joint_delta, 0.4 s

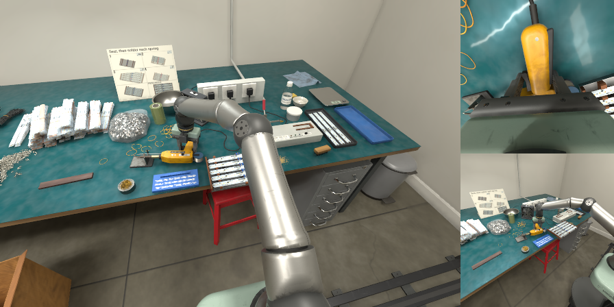R joints 5 63 44 59 -36 69 53, 699 190 22, 1 9 -100, -36 -93 -8, 57. Torso joints 375. Base. Camera 13 133 640, 70 -14 -70, -20 -98 0

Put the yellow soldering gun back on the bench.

R497502499494500502499515 B500500500
